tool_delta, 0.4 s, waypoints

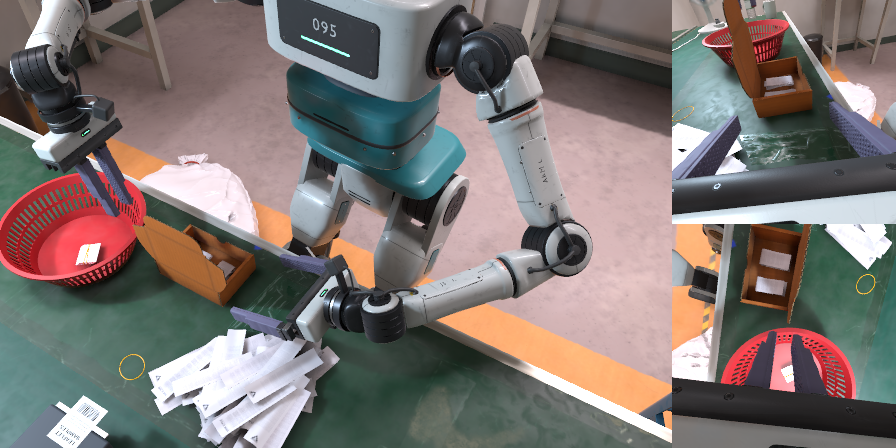R -389 718 700, 18 98 -10, -48 0 -88, 22. L -137 832 601, -77 39 50, 55 0 84, 128. Base. Camera 881, -1 74 67, 100 1 0

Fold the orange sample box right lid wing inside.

R509503506500505504500 L498500502504503498500
